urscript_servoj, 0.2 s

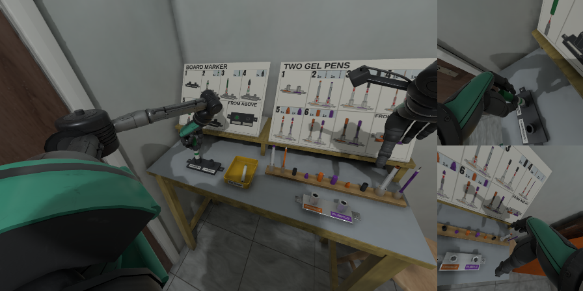R joints 105 16 -86 82 -118 82 -112, 596 32 227, 0 0 -100, 100 0 0, 96, tips 15 -12 123, 21 106 124, 4 106 125, -13 107 122, -28 104 102. L joints 85 80 -82 92 59 -109 128, 422 562 101, 1 0 -100, 49 -87 1, 14, tips 15 -32 125, 24 -61 126, 6 -61 125, -10 -40 66, -21 -39 59. Torso joints 226. Base. Camera 129 65 492, 52 62 -58, 71 -70 -11
servoj([1.8356, 0.2728, -1.4926, 1.4383, -2.0659, 1.4394, -1.9632]) # right
rq_move(0) # right
set_thumb([0.015, -0.012, 0.123]) # right
set_index([0.021, 0.106, 0.124]) # right
set_middle([0.004, 0.106, 0.125]) # right
set_ring([-0.013, 0.107, 0.122]) # right
set_little([-0.028, 0.104, 0.102]) # right
servoj([1.4777, 1.3882, -1.4261, 1.5979, 1.0306, -1.8952, 2.2341]) # left
rq_move(217) # left
set_thumb([0.015, -0.032, 0.125]) # left
set_index([0.024, -0.061, 0.126]) # left
set_middle([0.006, -0.061, 0.125]) # left
set_ring([-0.010, -0.040, 0.066]) # left
set_little([-0.021, -0.039, 0.059]) # left
set_torso([0.226])
set_base([0.000, 0.000, 0.0000])

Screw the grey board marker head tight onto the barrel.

servoj([1.4424, 1.5568, -1.4255, 1.8125, 0.9232, -1.6338, 1.8741]) # left
rq_move(255) # left
set_thumb([0.017, -0.055, 0.117]) # left
set_index([0.022, -0.052, 0.123]) # left
set_middle([0.005, -0.052, 0.121]) # left
set_ring([-0.010, -0.040, 0.063]) # left
set_little([-0.020, -0.039, 0.056]) # left
set_base([0.000, 0.000, 0.0003])
